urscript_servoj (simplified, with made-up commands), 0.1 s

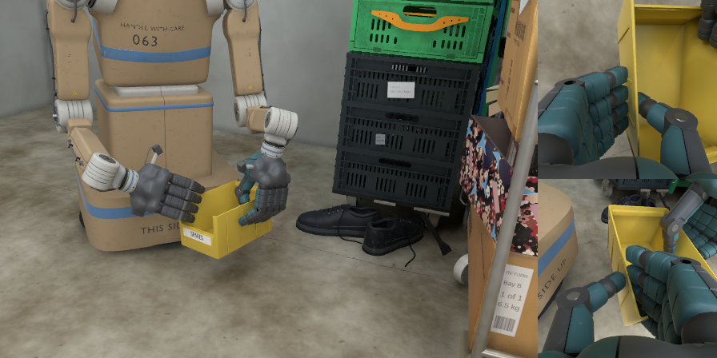R joints 18 4 92 64 -86 -20, 430 3 236, -6 88 -47, 95 20 24, 0, tips 0 -15 178, 43 8 182, 14 8 182, -14 8 182, -43 8 182. L joints 32 7 98 21 -103 38, 529 148 223, -3 -25 -97, -91 -40 13, 0, tips 0 16 180, 43 -8 183, 14 -8 183, -14 -8 183, -43 -8 183. Torso joints 45. Camera 1664 -363 828, -83 41 -37, 42 91 5
right: servoj([0.3221, 0.0713, 1.6065, 1.1249, -1.5087, -0.3458])
right: rq_move(255)
right: set_thumb([0.000, -0.015, 0.178])
right: set_index([0.043, 0.008, 0.182])
right: set_middle([0.014, 0.008, 0.182])
right: set_ring([-0.014, 0.008, 0.182])
right: set_little([-0.043, 0.008, 0.182])
left: servoj([0.5665, 0.1309, 1.7076, 0.3651, -1.7975, 0.6601])
left: rq_move(255)
left: set_thumb([0.000, 0.016, 0.180])
left: set_index([0.043, -0.008, 0.183])
left: set_middle([0.014, -0.008, 0.183])
left: set_ring([-0.014, -0.008, 0.183])
left: set_little([-0.043, -0.008, 0.183])
set_torso([0.045])

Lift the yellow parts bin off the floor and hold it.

right: servoj([0.3223, 0.0717, 1.6056, 1.1252, -1.5061, -0.3377])
right: set_thumb([0.000, 0.002, 0.170])
right: set_index([0.043, 0.001, 0.179])
right: set_middle([0.014, 0.001, 0.179])
right: set_ring([-0.014, 0.001, 0.179])
right: set_little([-0.043, 0.001, 0.179])
left: servoj([0.5659, 0.1363, 1.7091, 0.3780, -1.7990, 0.6551])
left: rq_move(254)
left: set_thumb([0.000, 0.017, 0.180])
left: set_index([0.043, -0.010, 0.183])
left: set_middle([0.014, -0.010, 0.183])
left: set_ring([-0.014, -0.010, 0.183])
left: set_little([-0.043, -0.010, 0.183])
